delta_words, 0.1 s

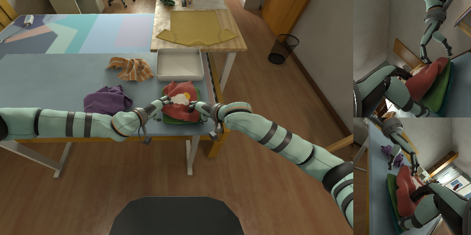R 78 526 355, -17 96 20, -63 -27 73, 50, tips 13 8 105, 18 70 105, 3 70 105. L -47 513 371, 34 84 42, -54 54 -65, 72, tips 12 3 104, 18 -82 106, 3 -82 105. Base. Head 0 50. Camera 1372, 0 83 55, 100 0 0

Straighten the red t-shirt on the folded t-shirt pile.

R left 1 away 2 tipaway 1 tipleft 1 close 8t500504500i500495500m500495500 L right 1 down 1 away 2 close 9t500494500i500504500m500505500 B500500500 E500499
